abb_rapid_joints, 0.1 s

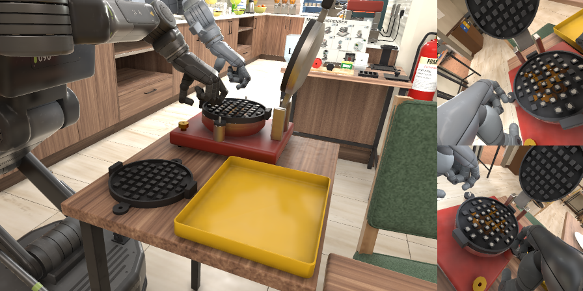R joints 103 14 -93 108 57 -75 82, 468 83 869, -2 6 -100, 94 34 1, 26, tips 16 18 108, 16 74 108, 6 44 74, -10 40 66, -22 39 60. L joints 124 68 -116 129 59 -69 78, 467 272 869, 0 -5 -100, -99 -17 1, 26, tips 16 -18 108, 16 -74 107, 6 -44 75, -10 -41 66, -22 -39 60. Torso joints 185. Base. Camera 784 -612 1116, -33 85 -42, 92 38 5
T_ROB_R: MoveAbsJ [103.5,14.0,-93.2,108.3,57.0,-75.0,81.9], vmax, fine, tool0;
T_ROB_R: g_MoveTo 25.8;
T_ROB_R: Set_thumb [15.8,17.9,107.7];
T_ROB_R: Set_index [16.4,73.6,107.9];
T_ROB_R: Set_middle [6.1,43.7,74.4];
T_ROB_R: Set_ring [-10.1,40.4,66.2];
T_ROB_R: Set_little [-21.8,38.7,59.9];
T_ROB_L: MoveAbsJ [123.6,68.3,-116.0,128.8,59.5,-68.5,78.0], vmax, fine, tool0;
T_ROB_L: g_MoveTo 26.3;
T_ROB_L: Set_thumb [15.9,-17.5,107.7];
T_ROB_L: Set_index [16.4,-73.9,107.5];
T_ROB_L: Set_middle [6.3,-43.8,74.7];
T_ROB_L: Set_ring [-10.0,-40.5,66.4];
T_ROB_L: Set_little [-21.6,-39.4,59.9];
Set_torso [184.9];
Set_base [0.0,0.0,0.0];

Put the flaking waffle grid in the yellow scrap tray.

T_ROB_R: MoveAbsJ [102.9,12.7,-93.3,105.6,56.0,-77.1,85.5], vmax, fine, tool0;
T_ROB_R: g_MoveTo 26.6;
T_ROB_R: Set_thumb [15.8,17.3,107.2];
T_ROB_R: Set_index [16.3,73.0,107.9];
T_ROB_R: Set_middle [6.2,43.7,74.7];
T_ROB_R: Set_ring [-10.1,39.4,66.1];
T_ROB_R: Set_little [-21.6,38.7,59.8];
T_ROB_L: MoveAbsJ [122.0,68.2,-115.6,124.6,60.7,-62.9,72.5], vmax, fine, tool0;
T_ROB_L: g_MoveTo 27.7;
T_ROB_L: Set_thumb [15.9,-16.9,106.9];
T_ROB_L: Set_index [16.6,-72.3,107.1];
T_ROB_L: Set_middle [6.3,-43.8,74.6];
T_ROB_L: Set_ring [-10.0,-40.1,66.3];
T_ROB_L: Set_little [-21.3,-39.0,60.0];
Set_base [0.0,-0.1,0.0];
